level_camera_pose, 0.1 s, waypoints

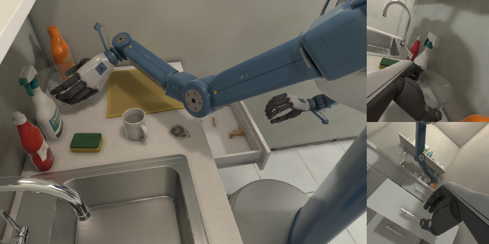R 484 901 929, -79 60 -15, -59 -80 -11, 30, tips 21 41 177, 30 92 178, 6 92 178, -18 93 173, -39 95 156. L -445 599 793, -88 47 3, 3 1 100, 108, tips 22 -3 177, 30 -132 178, 6 -131 178, -18 -127 173, -39 -128 155. Camera 989, 2 71 70, 100 -3 0
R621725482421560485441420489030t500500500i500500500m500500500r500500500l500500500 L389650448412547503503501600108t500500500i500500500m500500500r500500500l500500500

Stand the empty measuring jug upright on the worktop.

R621725482421560486441420489031t500499500i501500500 L389650448412547503503501600109i499500500m500499500
